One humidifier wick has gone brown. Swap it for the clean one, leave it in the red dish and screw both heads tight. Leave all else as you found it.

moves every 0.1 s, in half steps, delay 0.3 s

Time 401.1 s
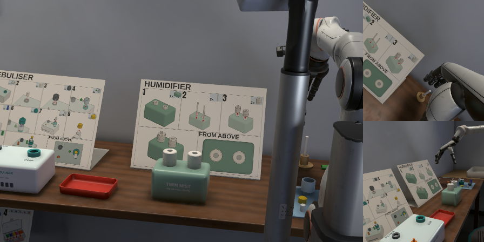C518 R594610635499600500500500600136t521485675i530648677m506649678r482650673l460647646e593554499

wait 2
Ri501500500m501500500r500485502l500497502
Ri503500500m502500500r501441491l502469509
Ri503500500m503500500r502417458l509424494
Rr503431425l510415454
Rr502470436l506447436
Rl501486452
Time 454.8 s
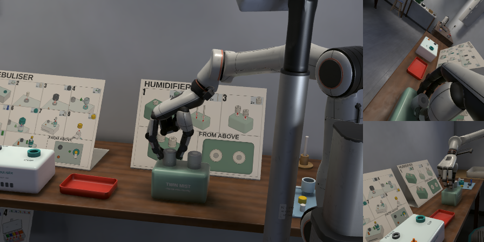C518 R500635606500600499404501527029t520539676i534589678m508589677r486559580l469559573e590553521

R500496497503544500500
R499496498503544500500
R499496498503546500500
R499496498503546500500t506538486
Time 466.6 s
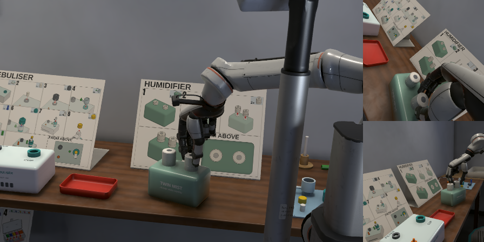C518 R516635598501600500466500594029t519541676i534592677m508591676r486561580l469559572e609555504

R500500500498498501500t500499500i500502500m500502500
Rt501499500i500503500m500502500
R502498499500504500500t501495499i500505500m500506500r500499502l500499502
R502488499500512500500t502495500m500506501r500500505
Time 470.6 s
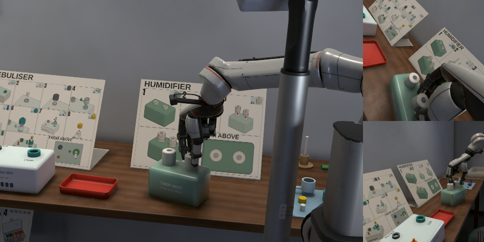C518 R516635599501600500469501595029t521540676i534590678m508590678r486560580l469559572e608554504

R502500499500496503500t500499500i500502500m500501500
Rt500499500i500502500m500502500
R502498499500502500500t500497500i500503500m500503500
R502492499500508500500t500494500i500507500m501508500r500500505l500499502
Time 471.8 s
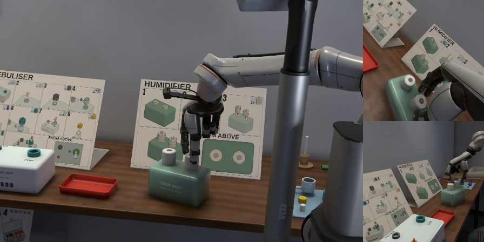C518 R516631598499600500495500600045t521533676i534599678m509600678r486557591l470556583e608554506

R500504500499602498500
R501506502498604497500
R501508502496606498500
R503508500496604498500t500503500i499495500m500495500
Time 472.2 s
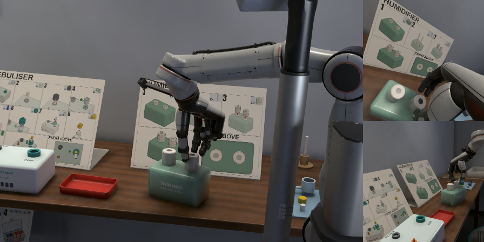C518 R516631598498600501564500577045t521533676i534599678m509600678r486557594l469555584e592553517

R503508500496592498500t500505500m500494500
R502510499497572500500i500494500m500494500
R502512499497544500500t500504500i500494500m500494500
R502512499497520500500t500498500i500495500m500494500
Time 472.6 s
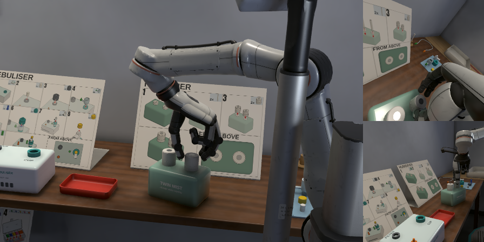C518 R516632598499600501600500509041t521535676i534597678m509597678r486557594l469555584e571557531

R502510499i500499500m500494500
R502504499500502500500t501511498i499495498m500496498r500500499l501500499
R502500499t503526493i498487496m500489494r500500496l501501497
Rt504539487i497481493m499483491l501501496
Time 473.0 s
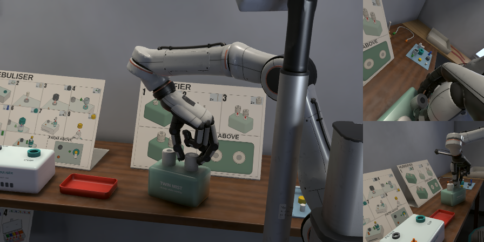C518 R516634598500600500598500480035t521536677i534592679m509591679r486557594l469555584e565561538

R503498500500490500500t504539487i497481494m499482492r500500496l501501496
R503498500500466500500i497480493r500500496l501501496
R503498500500440500500r500500496
R503498500500420500500r500501496l500501497
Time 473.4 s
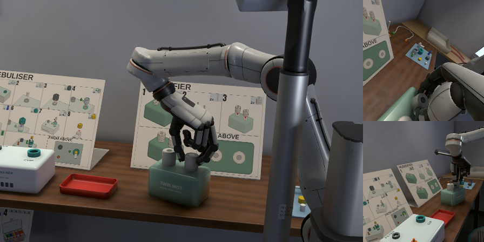C518 R516635598500600500598500481030t521539676i534590678m508589677r486557590l470556581e564561538

R500496500500408500500i497480494r500501496l500501497
R500496500500404500500
R500496500500404500500r499501496l500501497
R500496500501402502500
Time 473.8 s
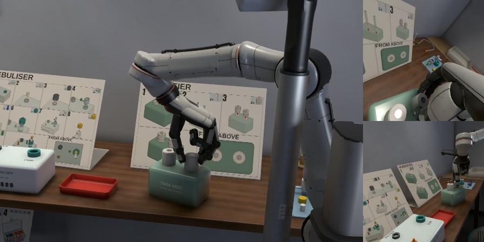C518 R516635598500600499595500530030t521539676i534590678m508589677r486558585l470558577e571557531

R500498500501406502500
R500498500501406502500i497480493r500502498l500501499
R502498499501408502500
R500498497502416503500
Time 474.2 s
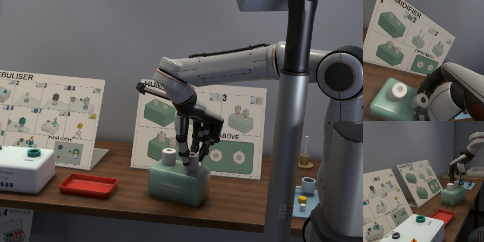C518 R516634599501600499550501587029t521539676i534590678m508590677r486558581l469559573e589553519

R500498497502426503500
R502498499501444504500
R502498499500460503500t502525492i498487496m500488495
R502498499501478502500t500506499i500497499m500497499
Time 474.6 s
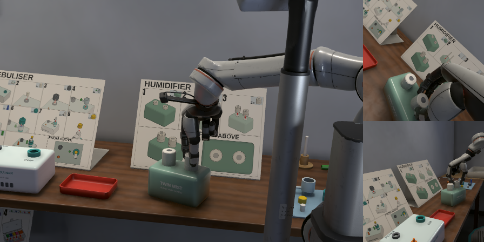C518 R516634599501600500484501599029t521539676i534590678m508590678r486560580l469560573e606554507

R502498499501490502500t500499500i500501500m500501500
R502498499500496503500t500499500i500501500m500501500
R500500500498498501500t500499500i499502500m500502500
R502500499500502500500t500498500i500502500m500502500
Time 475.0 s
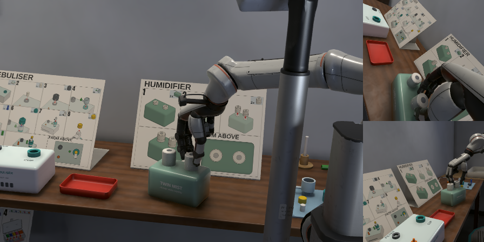C518 R516634599501600500458500591031t521538676i534591678m508591678r486560579l469560572e609555502

R502496499500506500500t501494500i500507500m500507500r500499502l500499502
R502486499500512500500m501507500r500496505l501497507
R500482500500520500500t501498500r500498508l500498505
R500488500500534500500t500501500r500499506l501498507
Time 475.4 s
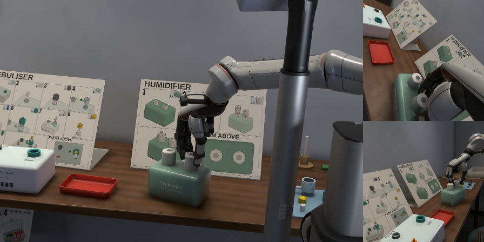C518 R516634598500600500458500591037t520536676i534594678m508594678r486560580l469560573e609555502

R501494502500550500500r500500504l501498505
R501496502500566500500t500501500r500500503
R501498502500580500500r500500503l500500502
R501500502500592497500r500500503l500500502
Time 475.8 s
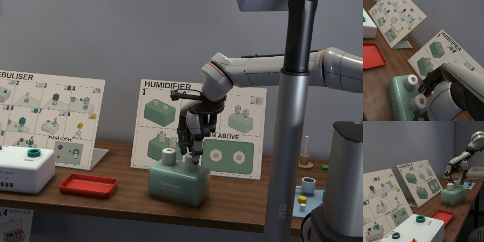C518 R515631598500600500478500597046t521532676i534599678m509600678r486557588l469557580e609555503

R500500500500598497500r500500503
R500502500499602498500r500500503l501500501
R501506502496604498500
R503508500496606498500
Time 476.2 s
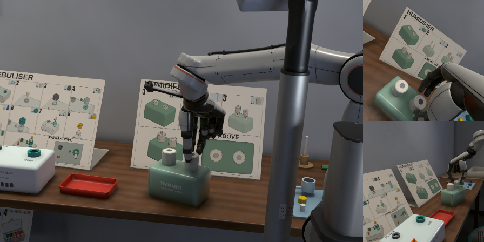C518 R516631599499600501541500591046t521533676i534599678m509600678r486557592l469556584e599553513

R503508500498606497500t500501500i500498500m500498500
R502508499496596498500t500505500i500494500m500495500
R500510500496580498500m500495500
R503510500497556500500t500504500i499494500m500495500
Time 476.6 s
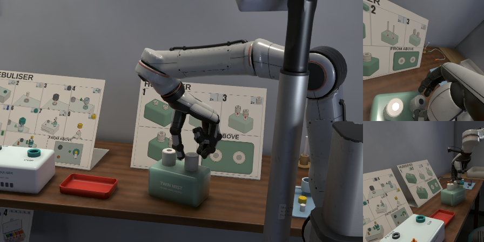C518 R516631599499600501594501534046t521533676i534599678m509600678r486557594l470556585e577555526

R502514499497530500500t500499500i499494500m500495500
R503510498i500494500m500495500
R502504499498498501500t500501500i500498500m500499500
R502502499498494501500t501514497i499494498m500495498r500500498l500500499
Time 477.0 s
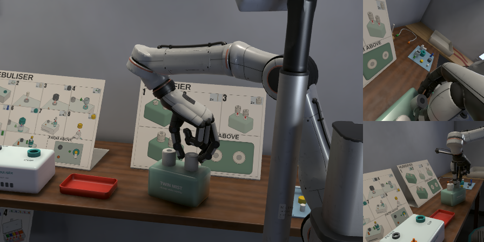C518 R516633599500600501599500483035t521537677i534593678m509594678r486557594l470556585e565560537

R500500500500492500500t503528492i498487495m499489495r500500496l500500496
R500500500500472500500t504540486i497480493m499483492r500500496l501500496
R502498499500448500500r500500496l501501496
R502498499500428500500m500483493r500500496l501501496
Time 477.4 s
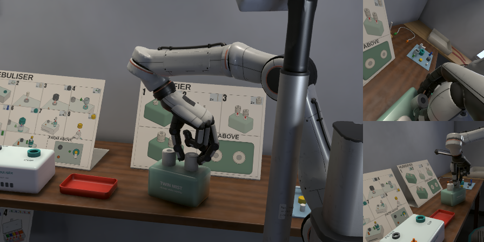C518 R516634599500600500599500483032t521537676i534591678m509591678r486557593l470556584e565561538

R502496499500412500500r500500496
R502496499500406500500i497480493r499501496l500501497
R502496499501406502500r499501496l500501497
R502496499501406502500
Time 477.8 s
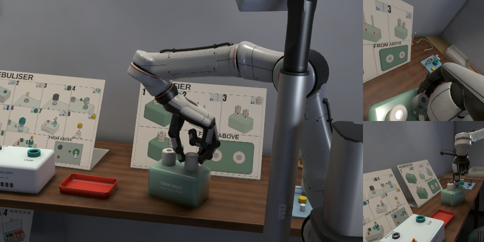C518 R516634599500600499596500526030t522539676i534590678m508591677r486557587l470557578e570558532

R502496499501406502500r500501497l500501497
R502498499501406502500
R502498499501406502500t503537487r500502498l500501498
R502498499502412503500
